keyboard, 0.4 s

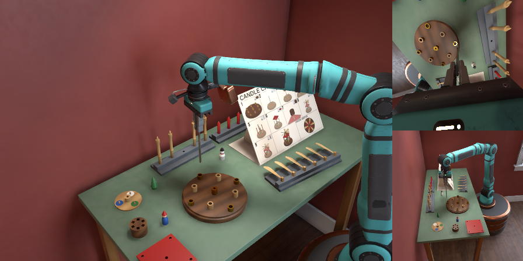R -17 707 1071, 0 100 1, -52 0 85, 7. Camera 961, -2 56 83, 100 4 0

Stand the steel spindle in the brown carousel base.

> d32 f19 s62 e6 x7
